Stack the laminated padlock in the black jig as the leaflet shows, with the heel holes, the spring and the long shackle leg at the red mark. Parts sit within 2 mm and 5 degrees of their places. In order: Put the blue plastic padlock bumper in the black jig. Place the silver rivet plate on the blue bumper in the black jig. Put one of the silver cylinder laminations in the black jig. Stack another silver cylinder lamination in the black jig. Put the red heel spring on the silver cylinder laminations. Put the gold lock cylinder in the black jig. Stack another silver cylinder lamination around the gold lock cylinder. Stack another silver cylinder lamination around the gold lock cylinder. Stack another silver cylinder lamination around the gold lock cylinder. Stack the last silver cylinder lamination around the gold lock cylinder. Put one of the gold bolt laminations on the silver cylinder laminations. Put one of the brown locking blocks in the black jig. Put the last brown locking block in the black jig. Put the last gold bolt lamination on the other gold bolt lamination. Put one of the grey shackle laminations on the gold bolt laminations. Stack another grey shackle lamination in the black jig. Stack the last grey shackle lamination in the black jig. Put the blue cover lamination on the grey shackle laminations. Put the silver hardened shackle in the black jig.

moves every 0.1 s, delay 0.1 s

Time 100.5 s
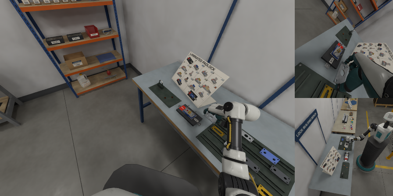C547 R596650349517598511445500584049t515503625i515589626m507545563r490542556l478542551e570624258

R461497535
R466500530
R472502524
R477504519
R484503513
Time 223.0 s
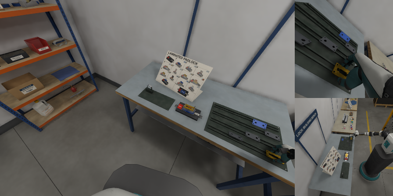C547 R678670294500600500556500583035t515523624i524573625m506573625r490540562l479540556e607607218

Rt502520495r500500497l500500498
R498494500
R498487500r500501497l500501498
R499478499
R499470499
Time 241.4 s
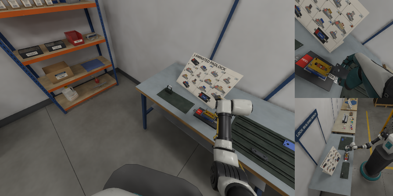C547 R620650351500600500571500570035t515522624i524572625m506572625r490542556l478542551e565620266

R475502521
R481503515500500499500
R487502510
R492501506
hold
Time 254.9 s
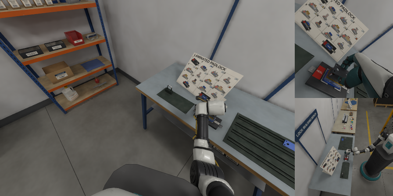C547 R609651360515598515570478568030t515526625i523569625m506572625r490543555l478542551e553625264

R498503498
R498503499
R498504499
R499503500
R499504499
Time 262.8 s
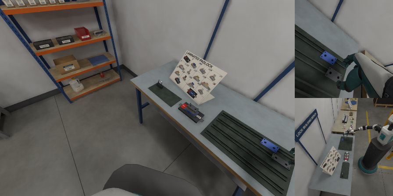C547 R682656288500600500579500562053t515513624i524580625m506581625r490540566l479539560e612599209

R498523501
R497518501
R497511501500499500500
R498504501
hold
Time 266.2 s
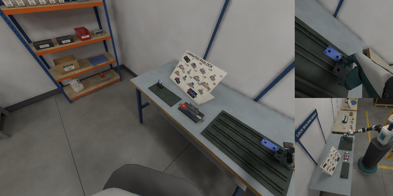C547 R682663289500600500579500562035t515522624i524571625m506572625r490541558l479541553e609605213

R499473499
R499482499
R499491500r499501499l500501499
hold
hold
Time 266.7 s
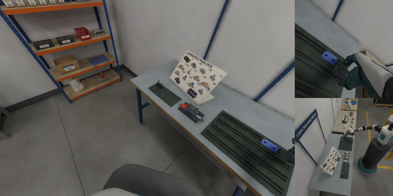C547 R682656289500600500579500562035t515522624i524571625m506572625r489543556l478542551e612600210

hold
B500500501
B498499511
B496496528
B494494544
B493492554
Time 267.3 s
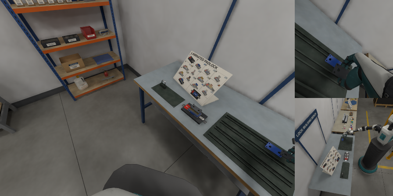C547 R683656288500600500579500562035t515522624i524571625m506572625r489543556l478542551e612600210

R499498500 B493492555
B494494546
B496496531
hold
hold
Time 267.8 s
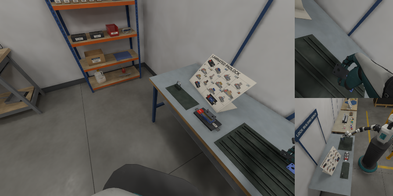C547 R682656289500600500579500562035t515522624i524571625m506572625r489543556l478542551e611600210

hold
hold
hold
R496498503
R492498506
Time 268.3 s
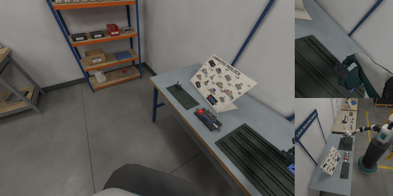C547 R682656289500600500579500562035t515522624i524571625m506572625r489543556l478542551e612600210

R486497512500501500500
R481496516500502500500
R475495522500502500500
R470495526500502500500
R465494532500503500500
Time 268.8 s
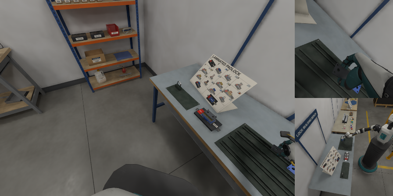C547 R673655297500600500580500560035t515522624i524571625m506572625r489543556l478542551e609605214

R462494536500503500500
R460494538500503500500
R458494539500503500500
R458494539500503500500
R458494538499503500500
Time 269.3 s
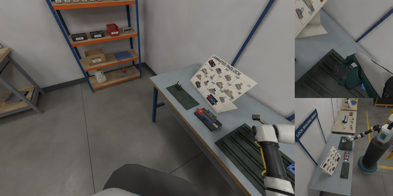C547 R652652318500600501584500555035t515522624i524571625m506572625r489543556l478542551e592620235

R459494537499503500500
R459494538500503500500
R458494538500503500500
R458494538500503500500
R459494537500503499500
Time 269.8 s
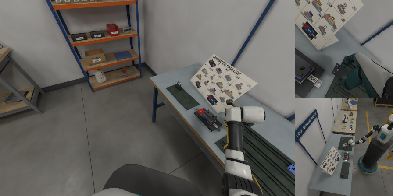C547 R631650337500600500587501550035t515522624i524571625m506572625r489543556l478542551e573623257

R460495536500503499500
R464496533500503500500
R468499529501503500500
R474502523501502500500
R478504518
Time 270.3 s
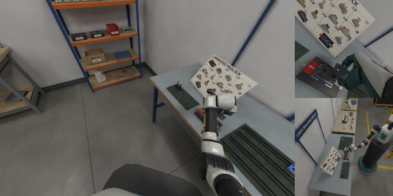C547 R614650354500600500589500545035t515522624i524571625m506572625r489543556l478542551e559619271

R485502512500501500500
R489501508
R494499504
hold
hold
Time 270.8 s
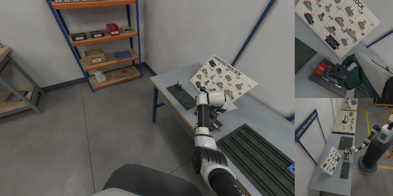C547 R610652358500600500589500545035t515522624i524571625m506572625r489543556l478542551e556617274

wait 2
R499500499
R499502499499500499500
R499503499t502522494i499490498m500490497
R498503500
R498503500
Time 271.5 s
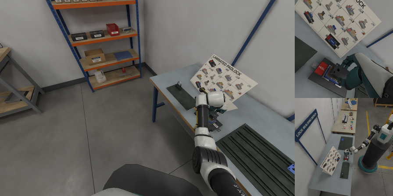C547 R610653358501600499589500545035t515522624i524571625m506572625r489543556l478542551e555617274

R499503499
R499503499
R499503499
R499503499
R499503499
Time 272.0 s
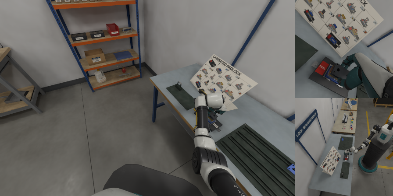C547 R610656358500600499589500545035t515522624i524572625m506572625r489543556l478542551e555617274

R499504499500501500500
R499503500
R499502500
hold
hold
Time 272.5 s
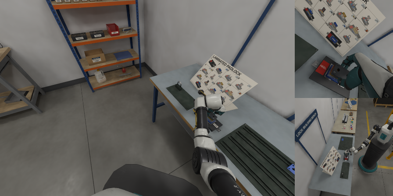C547 R610658358500600499590500544035t515522624i524571625m506572625r489543556l478542551e556617274

hold
R499499499t501511498i499495499m500495499
R499498499t500501500i500500501m500499500
R499497499t500498500i500502500m500502500
Rt500496500i500504500m500504500
R499496499t500492500i500508500m500508500r500499502l500499501
R499494499i500506500r501497503l501498505
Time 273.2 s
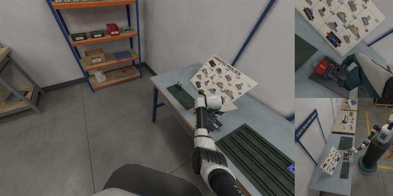C547 R610658358500600499590500544042t515518624i524575625m506575626r489543556l478542551e555617274

R499490499t500496500r500498506l500499503
R498485500r500499504l501499505
R498480500l500500503
R498477500m500499500r500500502
R499478499r500500502l500500502
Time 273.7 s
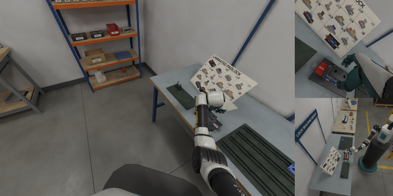C547 R610650358500600499590500544053t515513624i524580625m506581626r490540562l478540557e555616275

R499482499r500500502
R499489499r500500502
Rr500500502l501499501
Rr500500502
hold
hold
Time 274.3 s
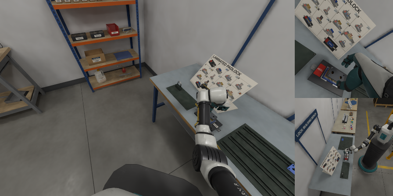C547 R610646358500600499590500544052t515513624i524580625m506580626r490540566l479539559e556615275

R502498497500500499500t500503500i500499500m500498499
R505498493t501510500i499495500m500495499r500501499l500500499
R510499488t500503500i500498500m500498500r500501500l501500500
R514501483500500499500t501510498i500494499m500494499r500500498l500500499
R520502478501500498500t500498500i500499500m500500501r500500501l500500501
R525503473501500498500m500501500
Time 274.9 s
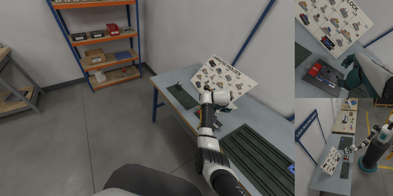C547 R614646353502600499590499544041t515520624i524576625m506576625r490540565l479539559e558618272

R530504468501500498500r500500501
R533504465501500497500i500501500
R536504463502500497500
R537504462502500497500
R537504461502500497500
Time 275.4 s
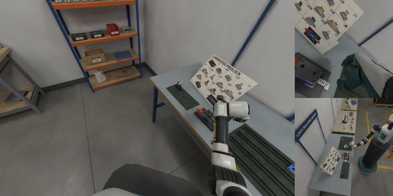C547 R632650336506600502590494544044t515517624i524576625m506577625r490540566l479539560e573625253

R536504461501500497500
R537504461501500497500
R537504461502500497500
R537504461502500497500
R536504461502500498500
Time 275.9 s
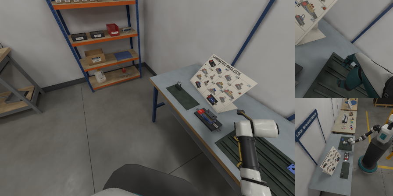C547 R652653316511599505589488544044t515517624i524576625m506577625r490540566l479539560e589623230

R537504461501500497500
R538504461501500497500
R537504462502500497500
R537504462502499497500
R536505462501499497500
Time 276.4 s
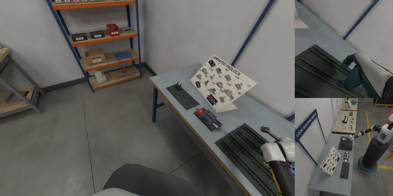C547 R672656296516598507588482544044t515517624i524576625m506577625r490540566l479539560e604610209

R536505463501500497500
R532506467
R527507472501500498500
R522509477501500498500
R516509482501500498500
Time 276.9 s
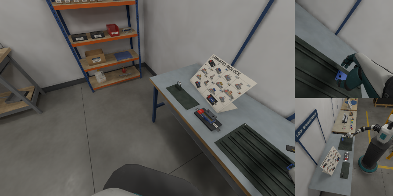C547 R689660279520598509587478544045t515517624i524576625m506577625r490540566l479539560e609601201

R511506487
R507504491
R503501496500500499500
hold
hold
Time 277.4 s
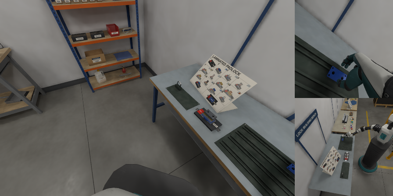C547 R694663274521597510587477544045t515517624i524576625m506577625r490540566l479539560e609601201

hold
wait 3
R499498501
hold
R498498501
hold
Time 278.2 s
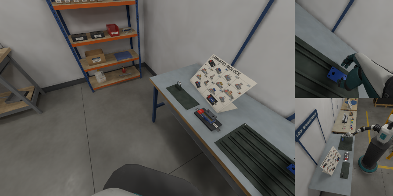C547 R694663275521597510587476544045t515517624i524576625m506577625r490540566l479539560e609601201

hold
hold
R499501500
R499504501
R499508502
R499510502
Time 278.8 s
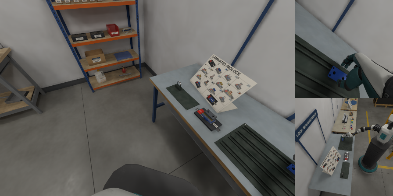C547 R694665275521597510587476544045t515517624i524576625m506577625r490540566l479539560e608604203

R498509501
R498506500500500500500
hold
hold
hold
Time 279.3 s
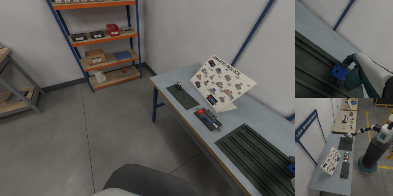C547 R694669275521597510587477544044t515517624i524576625m506577625r490540566l479539560e606606205

Rt500512500i500488500m500489500
hold
Rt500512500i500487500m500488500
Rt500502499i500499499m500500499
Rt501509497i499497498m500499498r500500498l500500498
Rt502516495i499494497m499496497r500500497l501500497
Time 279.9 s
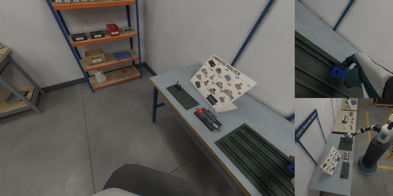C547 R694669275521597510587477544028t515524625i524567626m507568625r490540566l478539560e606606205

Rt502517495i499492498m499494498r500500497
Rt502517495i499491498m500493498r500500497l501501497
Rr500500497
Rm500493498r500500497l500500498
Rr500500497l500500498
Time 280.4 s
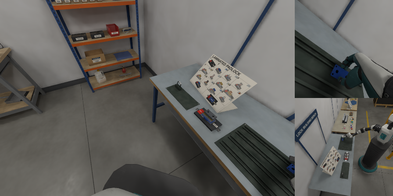C547 R694669275521597510587477544027t515525624i524567625m507568624r490540561l479540555e606606205

hold
R499494500t503518495r500501497l500501498
R499488500
R499480500
R499473500r500501499l500501498
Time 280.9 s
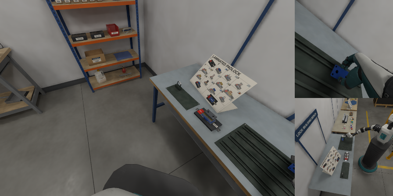C547 R694665275521597510587476544027t515525624i524567625m507568624r490541557l478541552e608604203

R498471500
R498475500
R498484500r499501499
R498492500
hold
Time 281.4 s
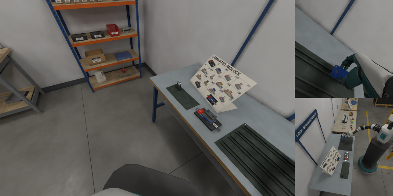C547 R694656275521597510587476544027t515525624i524567625m507568624r490542556l478542551e613594198

R499497500
hold
hold
B502503499
B505509496
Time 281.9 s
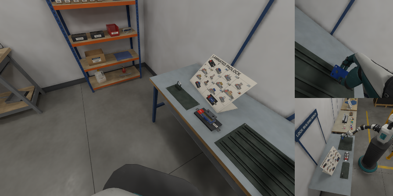C547 R694656275521597510587477544027t515525624i524567625m507568624r490542556l478542551e612594199

B509515493
B513521490
B517528487
B520533485
Rt504518495r500501500 B524539482
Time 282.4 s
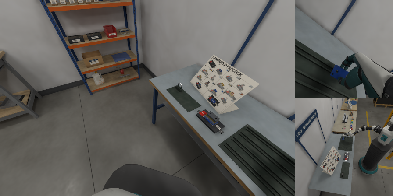C547 R693656276521597510587477544027t515525624i524567625m507568624r490542556l478542551e612594199

B527543480
B529548478
B532552476
B534555474
B536556473
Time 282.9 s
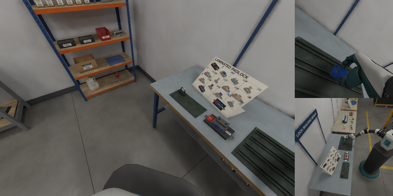C547 R694655276521597510587476544027t516525624i524567625m507567624r490543556l478542551e613594198

B538560471
B539562471
B538562471
B539561471
B539561471
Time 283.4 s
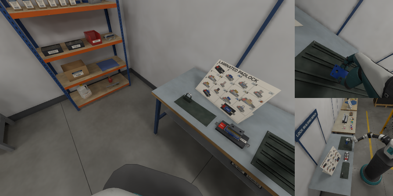C547 R694655275521597510587476544027t516525624i524567625m507567624r490543556l478542551e613594198

B538561471
B536559472
B535555474
B533553475
B531551476
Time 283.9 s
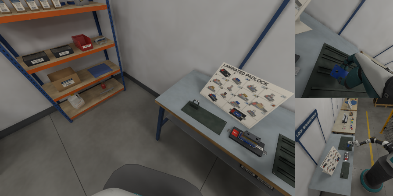C547 R694655275521597510587476544027t516525624i524567625m507567624r490543556l478542551e616594197

B529547478
B526542480
B523537482
B519531485
B516526488
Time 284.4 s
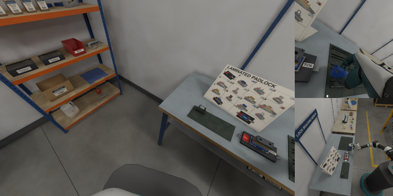C547 R695656275521597510587477544027t516525624i524567625m507567624r490543556l478542551e613594198

Rm499495499 B512519491
B508513494
B504507497
hold
hold
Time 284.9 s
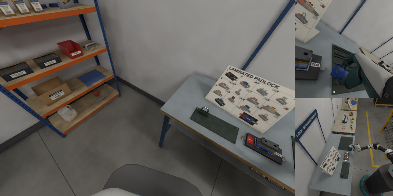C547 R694656275521597510587477544028t516525624i524567625m506568625r490543556l478542551e613594198

hold
hold
R497497501
hold
hold
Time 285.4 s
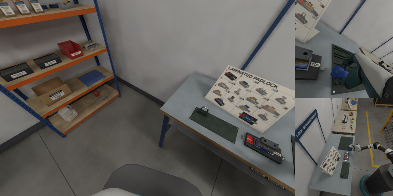C547 R694656275521597510587477544028t516525624i524567625m506568625r490543556l478542551e613594198

hold
hold
R497498503499499501500
R495497506498498501500
R492494511497496502500
R489492515496495504500
